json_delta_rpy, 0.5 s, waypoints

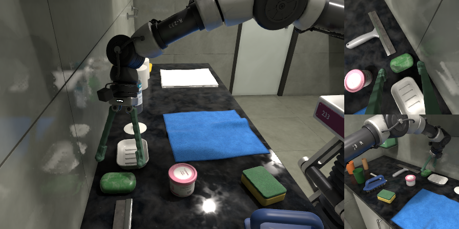R 772 60 69, 10 39 -92, 96 -28 -1, 92. Camera 692 536 461, -9 -87 -49, -100 9 2

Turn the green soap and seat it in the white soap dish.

{"arm": {"position": {"x": 6.5, "y": 16.8, "z": -40.1}, "rotation": {"roll": 0.4, "pitch": -0.1, "yaw": 0.7}}}
